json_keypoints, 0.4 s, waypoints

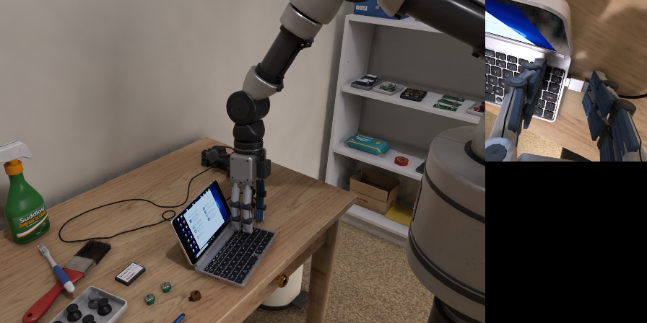R 461 246 788, -13 13 -98, 23 -96 -15, 55. Camera -28 873 1362, 56 -68 -48, -77 -64 1
{"arm": {"points": [476.9, 230.5, 905.9, 453.0, 281.8, 793.6, 469.9, 209.7, 782.1]}}

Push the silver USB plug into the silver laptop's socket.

{"arm": {"points": [476.0, 234.0, 901.3, 454.5, 277.4, 787.6, 467.4, 220.0, 778.8]}}
